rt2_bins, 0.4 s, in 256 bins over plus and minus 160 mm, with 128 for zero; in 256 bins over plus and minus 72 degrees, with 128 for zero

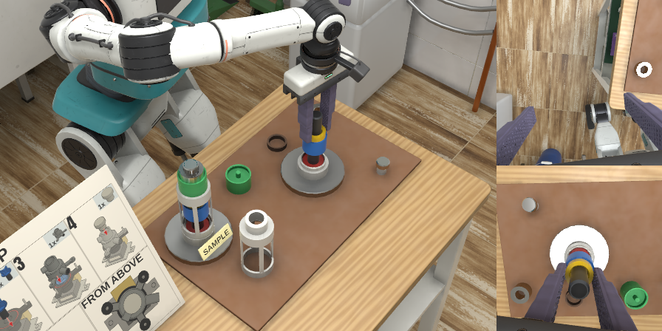R 489 -116 137, 0 0 -100, -39 -92 0, 39. L 430 220 242, 0 0 -100, 0 -100 0, 128. Base. Camera 864 -1067 1191, -32 58 -75, 89 46 -2

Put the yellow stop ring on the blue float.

0 128 128 128 128 128 128 96 128 128 128 128 128 128 0 128 128 128
